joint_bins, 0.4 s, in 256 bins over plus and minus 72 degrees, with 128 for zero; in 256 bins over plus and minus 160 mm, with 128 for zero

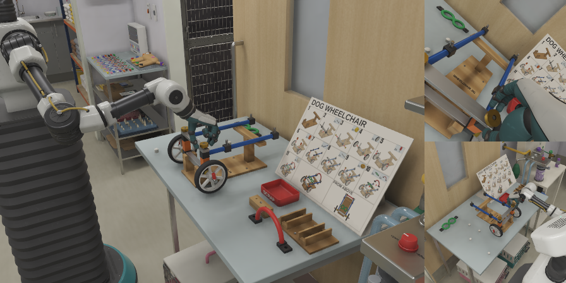R joints 11 59 93 61 -66 -3, 479 -520 171, 0 -1 -100, 100 9 0, 35, tips 15 22 124, 24 72 125, 6 72 125, -10 41 64, -22 40 57. Torso joints 436. Base. Camera 0 -1630 734, 38 82 -42, 90 -44 -5

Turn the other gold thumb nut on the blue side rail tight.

163 115 91 148 89 45 88 128 131 128 128 125 128 128 126 128 128 127 129 129 127 130 128 128 128 128
